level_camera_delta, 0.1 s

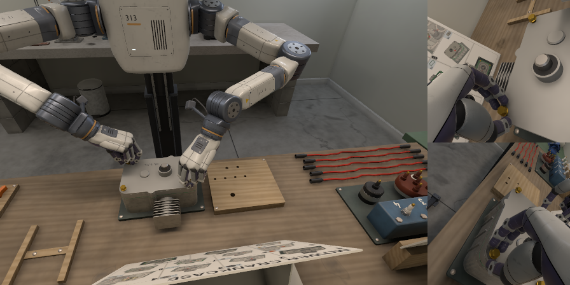R -251 487 500, 5 100 1, 98 -5 20, 17, tips 15 31 124, 23 63 125, 6 63 125, -10 40 66, -21 39 60. L -46 486 429, -2 100 -4, 62 4 79, 16, tips 15 -31 124, 24 -62 125, 7 -62 125, -10 -40 66, -21 -39 60. Base. Camera 604, 2 63 77, 100 -3 0

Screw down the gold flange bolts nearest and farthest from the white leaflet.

R501500500500458500501t500500500i500500500m500500500r500500500l500500500 L500499499499458501499t500500500i500500500m500500500r500500500l500500500 B500500500
